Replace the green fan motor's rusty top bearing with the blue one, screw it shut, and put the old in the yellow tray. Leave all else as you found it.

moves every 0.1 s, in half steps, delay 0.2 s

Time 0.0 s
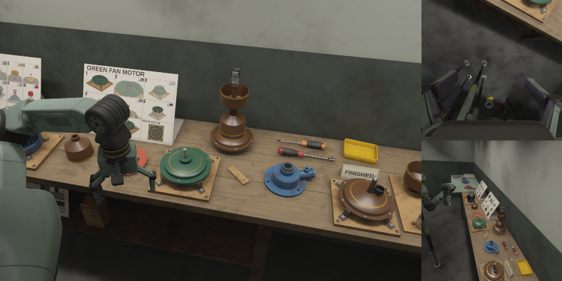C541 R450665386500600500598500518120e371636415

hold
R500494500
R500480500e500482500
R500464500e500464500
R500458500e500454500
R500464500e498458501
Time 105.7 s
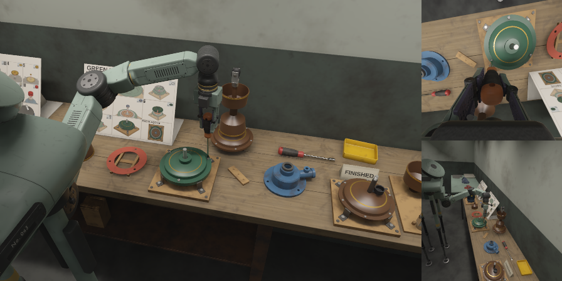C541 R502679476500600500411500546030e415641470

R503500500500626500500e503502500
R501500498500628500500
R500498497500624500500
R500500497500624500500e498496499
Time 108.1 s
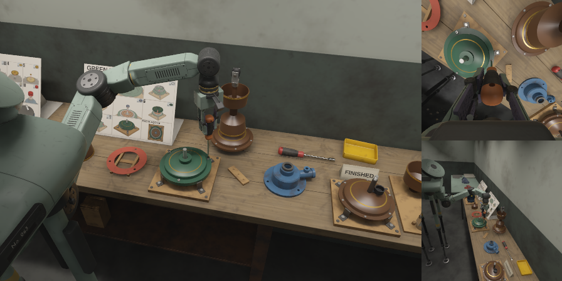C541 R503680475500600500583500555030e415639469

R499504502500380500500
R499504502500382500500e499500502
R499506502499382502500
R499506502499380502500e502510504
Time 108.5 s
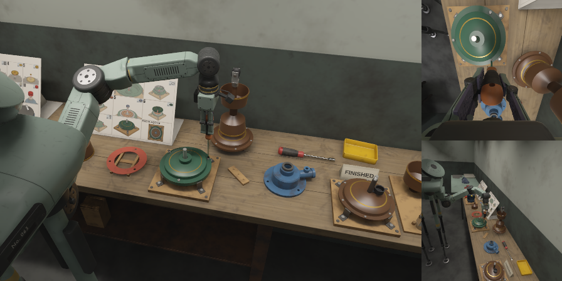C541 R503680476501600500513500599030e414634467

R497506500500380500500
R497506500500382500500e497498500
R499506502499382502500e500506503
R500506500499380502500
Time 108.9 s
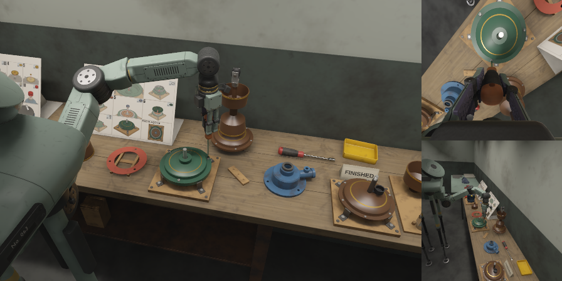C541 R502680476500600500436500577030e413635467

R498506499500382500500e498498499
R497506497500380500500e496508505
R498506499500380500500e499510504
R498506499499380502500e502502501
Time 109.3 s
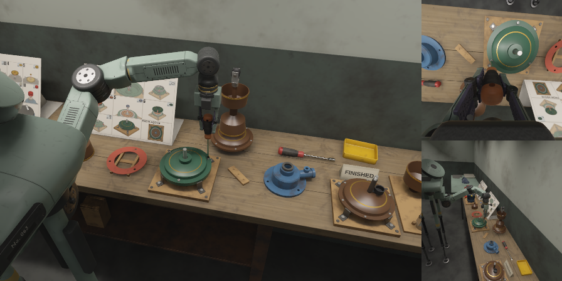C541 R502680476500600500400500504030e413634467

R500506500499390502500e502508504
R500506500499428502500
R500506500499468502500
hold
